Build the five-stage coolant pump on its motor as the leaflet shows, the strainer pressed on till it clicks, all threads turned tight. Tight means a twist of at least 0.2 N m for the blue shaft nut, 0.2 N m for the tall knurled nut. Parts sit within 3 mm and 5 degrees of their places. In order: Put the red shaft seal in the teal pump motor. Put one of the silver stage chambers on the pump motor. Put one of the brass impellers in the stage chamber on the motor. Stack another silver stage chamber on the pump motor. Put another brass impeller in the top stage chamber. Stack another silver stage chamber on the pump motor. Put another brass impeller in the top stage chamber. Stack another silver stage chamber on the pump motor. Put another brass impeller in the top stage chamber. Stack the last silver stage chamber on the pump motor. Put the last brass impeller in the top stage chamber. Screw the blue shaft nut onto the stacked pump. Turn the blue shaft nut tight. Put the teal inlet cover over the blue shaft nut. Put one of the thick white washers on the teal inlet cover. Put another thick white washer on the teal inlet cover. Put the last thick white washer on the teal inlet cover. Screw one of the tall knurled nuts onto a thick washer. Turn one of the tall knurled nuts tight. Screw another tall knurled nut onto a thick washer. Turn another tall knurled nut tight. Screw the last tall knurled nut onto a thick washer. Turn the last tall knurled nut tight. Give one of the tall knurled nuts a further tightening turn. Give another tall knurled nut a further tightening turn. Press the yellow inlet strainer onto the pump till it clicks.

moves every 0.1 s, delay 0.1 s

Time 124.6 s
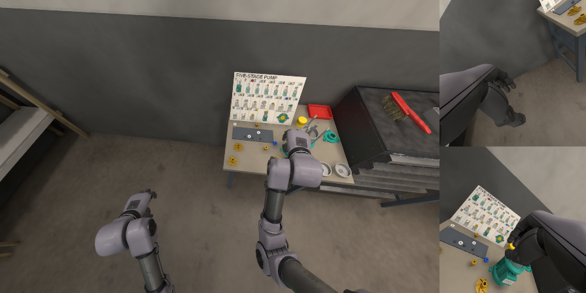C561 R565628326514591540523458588013t515533624i522561625m505561625r489540566l473537559e543650229 L427664269495600498513499401059t515490625i524416626m505416625r486415622l464416609e461652182

hold
hold
Rt500499501i500502501
Rt499490503i501511503m500495496
Rt499475503i502527503m500483478
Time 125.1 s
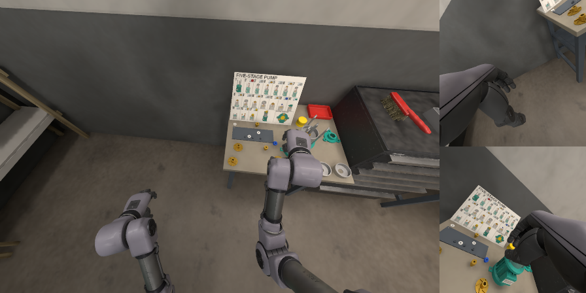C561 R565628326514591540523458588017t515530625i522565627m505559624r489540566l473537559e543650229 L427664269495600498513499401059t515490625i524416626m505416625r486415622l464416609e461652181

Rt500464499i503536499m500482461
Rt501466496i503530496m500490461
Rm500500474
hold
Rm500501496
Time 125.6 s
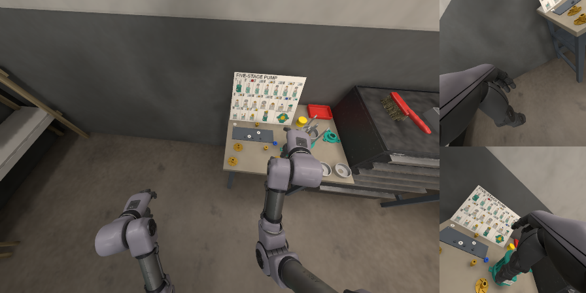C561 R565628326514591540523458588070t515489623i526604625m505543576r489540566l473537559e543650229 L427664269495600498513499401059t515490625i524416626m505416625r486415622l464416609e461652181

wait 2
R502505501499502501500t500506501i500495501
R504510502498504502500t500510501i499492501
R507516503497507502500t500512501i499490501
R510522504496509503500t500511500i499490500
R512528505496511505500t500510500i499490500
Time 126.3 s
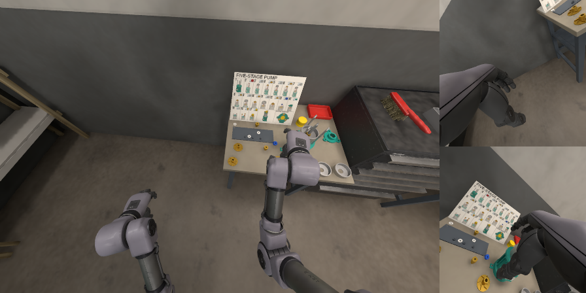C561 R567632326514592537529461587057t515498624i525596626m505543575r489540566l473537559e544651229 L427664269495600498513499401059t515490625i524416626m505416625r486415622l464416609e461652181

R514532505495513506500t500510500i499490500
R514535506495515506500t500511500i499490500
R515537506495516507500t500511500i499489500
R516536506495515507500t500510500i499489500
R516536506496515508500t500501500i500496500m500500499
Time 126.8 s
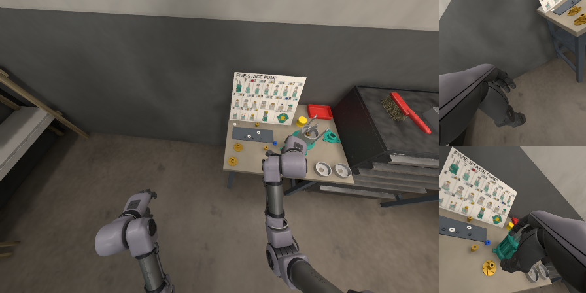C561 R575651329510597524556474579029t515516624i523577626m505543575r489540566l473537559e555652228 L427664269495600498513499401059t515490625i524416626m505416625r486415622l464416609e461652181

R516536506497515508500t501514497i499484496m500500497r500500498l500500498
R515536506497515508500t500498500i500497500m500501500r500500501l500500501
R515535505497516508500t499499501m500500501r500500501l500500501
R515534505498516508500t499501501i500500501m500500501r500500501l500500501
R515533505499514507500t499502500i500502500
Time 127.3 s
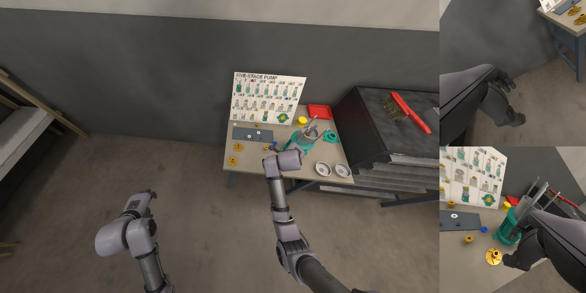C561 R583670332501599516579489561022t515520624i523570626m505544574r489540566l473537560e563651231 L427664269495600498513499401059t515490625i524416626m505416625r486415622l464416609e461652181

R513528505499512507500t500501500
R511524504499511506500
R508519503500509505500
R505514501500506503500
R504509501500504502500
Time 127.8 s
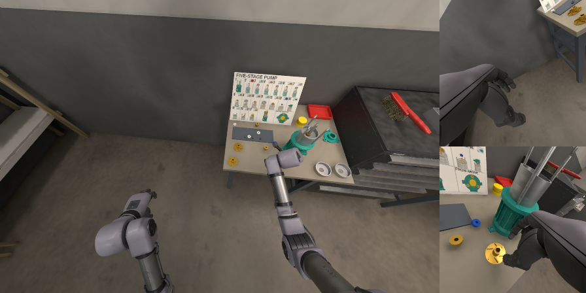C561 R588684334493599516590499544020t515522624i523571625m505544574r489540566l473537560e567650234 L427664269495600498513499401059t515490625i524416626m505416625r486415622l464416609e461652181

R502504501
hold
hold
hold
hold
R499505503
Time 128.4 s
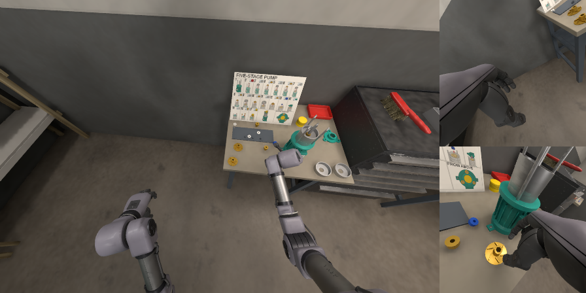C561 R589685334493598516591500542020t515522624i523571625m505544574r489540566l473537560e567650235 L427664269495600498513499401059t515490625i524416626m505416625r486415622l464416609e461652181

R497511505
R497515507
R497517507
R498517505
R498515502t500502500i500499500
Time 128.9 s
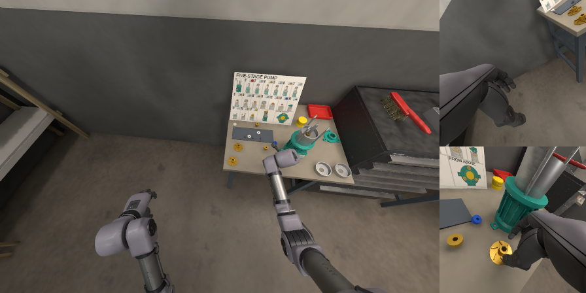C561 R588692337493599516591500542020t515522624i523571625m505544574r489540566l473537560e565649237 L427664269495600498513499401059t515490625i524416626m505416625r486415622l464416609e462652181

R499511500t500506500i500496500
R500509500t500509500i499492500
Rt500510500i499490500
Rt500504500i500496500
R500500500t500500499
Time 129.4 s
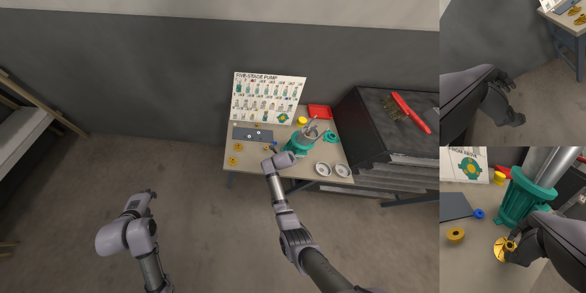C561 R587696337493598516591500542008t515530625i522563626m505544574r489540566l473537560e564649237 L427664269495600498513499401059t515490625i524416626m505416625r486415622l464416609e461652181

Rt501507497i499492497m500500499r500500499l500500499
Rt502515495i499484494m500500497r500500497l500500497
Rt502518495i499483494
Rt502511497i499490497m500500497r500500497l500500497
Rt503509498i500493498m500500497r500500497
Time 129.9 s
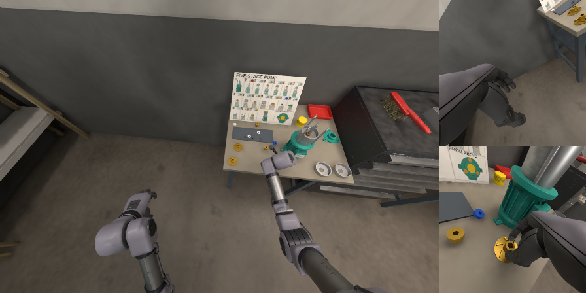C561 R587697337493598516591500542006t513532624i522561625m505544571r489540563l473537557e564650237 L427664269495600498513499401059t515490625i524416626m505416625r486415622l464416609e461652181

Rt503508498m500500497l500500498
Rm500500497r500500497l500500498
R500499500i499492497m500500497l500500498
R500492500m500500497r500501497l500501498
R500485500500499500500
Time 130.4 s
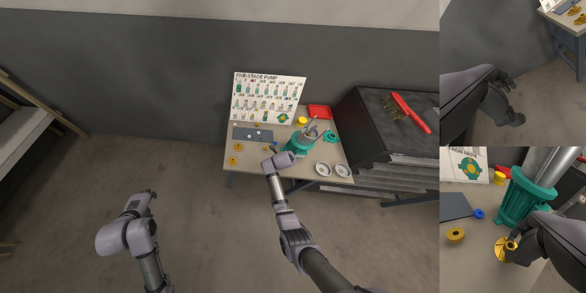C561 R587696337493598516591500542006t514531624i522562625m505544566r489540559l473537554e564650237 L427664269495600498513499401059t515490625i524416626m505416625r486415622l464416609e461652181

R501478501500497500500m500501497r500501498l500501498
R501473501500495500500
R502466502500491500500t502511497i499490497r500501499l500501499
R503461502500488500500t503513496i499488496l500501499
R505453503500484500500t503515495i499486495r500501499l500501499
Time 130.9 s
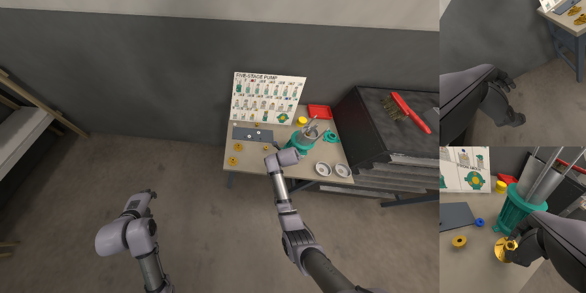C561 R588682338491598515586500551007t514531624i522562625m505545563r488542556l472539551e569649237 L427664269495600498513499401059t515490625i524416626m505416625r486415622l464416609e461652181

R505447504500482500500t503517494i499484494
R505446504500481500500t503519494i498482493l500501500
R505445504500481500500t504520493i499481492
R506444504500480500500
R506446504500481500500
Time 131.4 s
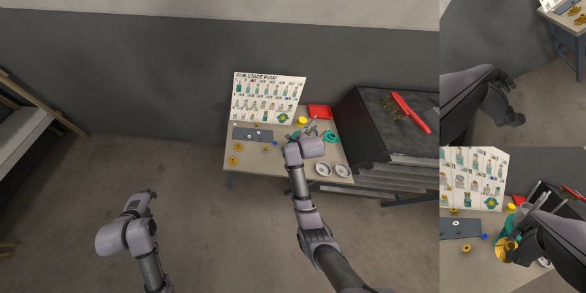C561 R590655339487598512565499576006t513532624i522561625m505545563r488543556l472540551e585643242 L427664269495600498513499401059t515490625i524416626m505416625r486415622l464416609e461652181

R506448505500482500500
R506453505499484500500
R506461504499486501500
R507468504500488501500
R507478505500491500500
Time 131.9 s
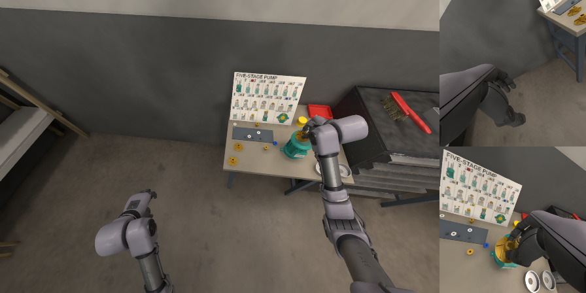C561 R593631341484599507539500592006t513532624i522561625m505545563r488543556l472540551e602631250 L427664269495600498513499401059t515490625i524416626m505416625r486415622l464416609e461652181

R508485506500494500500
R512491509500494501500
R518494513501492501500
R525496517501489500500
R530496520500487500500t506520493
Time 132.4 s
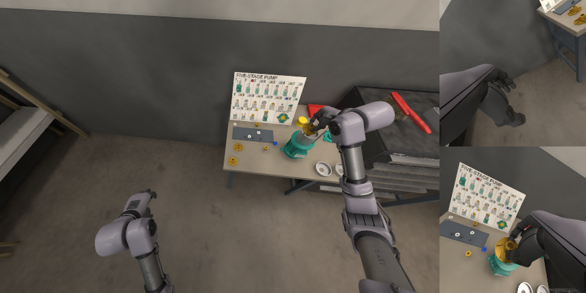C561 R600625346483598504526500597006t513532624i522561625m505545563r488543556l472540551e611622253 L427664269495600498513499401059t515490625i524416626m505416625r486415622l464416609e461652181

R529496520500488500500
R524497517501490500500
R517499512501493500500
R512500508501496500500
R506500504500498500500
